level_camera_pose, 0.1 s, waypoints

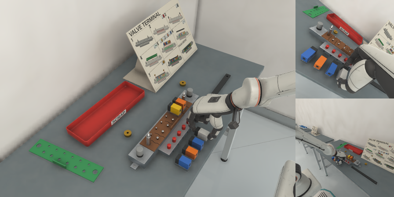R 196 830 679, 0 100 0, -82 0 57, 28, tips 21 33 176, 21 100 178, 9 64 89, -14 60 80, -31 60 73. Base. Camera 1695, -1 69 72, 100 1 0
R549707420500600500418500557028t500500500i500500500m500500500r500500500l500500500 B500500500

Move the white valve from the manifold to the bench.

R549709420499600500418499557012t501523494i503476494l501500500
